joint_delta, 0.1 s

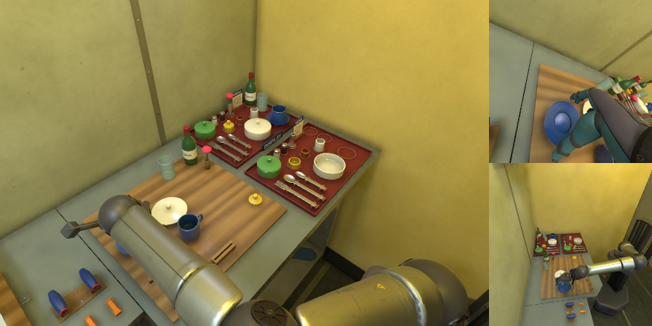R joints -46 68 -71 74 41 47 37, 695 37 44, 0 0 -100, 67 -74 1, 96, tips 15 -13 123, 24 106 124, 6 106 125, -10 40 66, -22 39 60. Torso joints 588. Base. Camera 256 357 707, 29 -69 -67, -92 -40 1

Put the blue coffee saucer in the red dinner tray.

R501502502500501498500500t500500500i500500500m500500500r500500500l501500499
